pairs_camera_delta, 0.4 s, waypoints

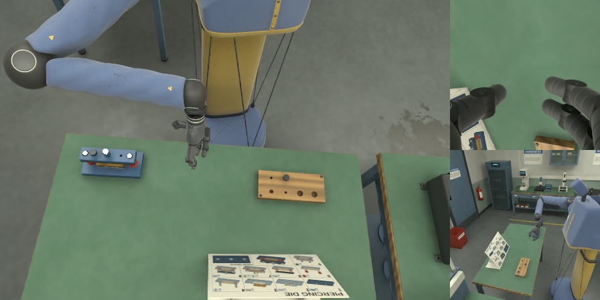R -105 30 1239, -3 73 68, 30 -64 71, 45, tips 0 -34 177, 15 33 178, -15 33 178. Base. Camera 1323, 7 -40 -91

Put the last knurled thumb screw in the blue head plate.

position x=+147 y=+22 z=+24 rotation rx=+0.2 ry=+1.3 rz=-8.5 grip=-1 thumb thumb_x=+0 thumb_y=+0 thumb_z=+0 index index_x=+0 index_y=+1 index_z=+0 middle middle_x=+0 middle_y=+0 middle_z=+1 | base forward=+0 left=+0 turn_left=+0.0
